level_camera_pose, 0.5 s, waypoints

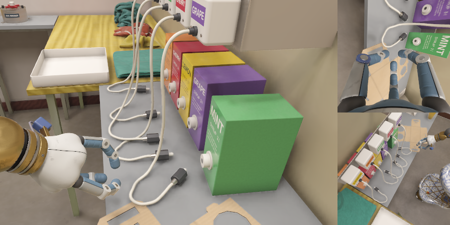R -95 359 350, 56 70 45, 82 -56 -14, 24, tips 0 -20 147, 17 10 147, -17 10 147. Camera 474, 2 53 85, 100 -4 0
R476590338556570545582444486024t500500500i500500500m500500500

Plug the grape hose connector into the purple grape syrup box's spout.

R496603347553559561585459466024
